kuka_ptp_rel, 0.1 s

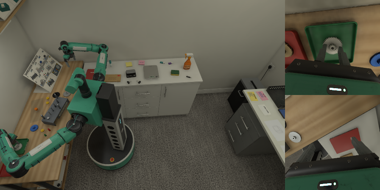R joints 114 79 -90 111 -77 110 -142, 457 -462 215, 1 0 -100, -8 -100 0, 110. L joints 105 62 -111 96 96 -82 33, 593 414 36, 0 0 -100, 1 -100 0, 34. Torso joints 519. Base. Camera -552 720 1406, 13 -60 -79, -98 -20 0

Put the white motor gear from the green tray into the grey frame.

R: PTP_REL {A1 0.13, A2 -0.13, A3 0.09, A4 -0.15, A5 0.11, A6 0.20, A7 0.03}
L: PTP_REL {A1 0.47, A2 -0.15, A3 -0.78, A4 -0.09, A5 0.24, A6 0.39, A7 -0.07}
SET_torso({t1 -1.8})
